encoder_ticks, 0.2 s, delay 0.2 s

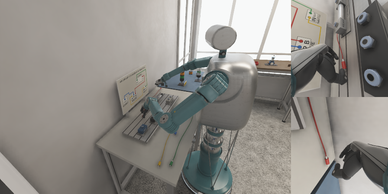R joints 75 35 -99 62 24 -51 40, 651 -387 900, 12 -63 -77, 98 18 0, 13, tips 17 27 106, 18 66 108, 6 44 75. L joints 46 36 -60 94 28 -52 -1, 558 182 884, 32 29 -90, -66 75 1, 24, tips 16 -20 106, 17 -74 106, 6 -44 72. Torso joints 372. Base. Camera 14 938 1589, 47 -73 -49, -86 -50 -9
2903,2451,921,2755,2321,1469,2500,13,17,27,106,18,66,108,6,44,75,2574,2462,1367,3112,2367,1455,2031,24,16,-20,106,17,-74,106,6,-44,72,372,0,0,2048

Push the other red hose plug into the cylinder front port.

2902,2450,921,2753,2321,1470,2500,12,18,27,106,17,66,108,6,44,75,2560,2388,1383,3134,2176,1264,2212,18,17,-23,106,17,-68,107,6,-43,74,372,0,0,2048
